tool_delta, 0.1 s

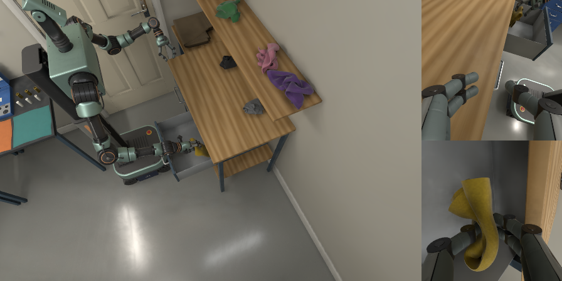R -169 1405 649, 70 64 32, 60 -77 23, 12, tips 0 -21 146, 12 8 148, -12 9 147. L -365 1238 1259, 35 68 -64, -81 -12 -57, 40, tips 0 29 145, 12 -28 146, -12 -28 146. Base. Camera 2148, -6 90 44, 100 6 0

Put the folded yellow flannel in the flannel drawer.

R499493493501500500488t500510497i500491496m500492497 L500500500500500500501t500500500i500500500m500500500 B500500500
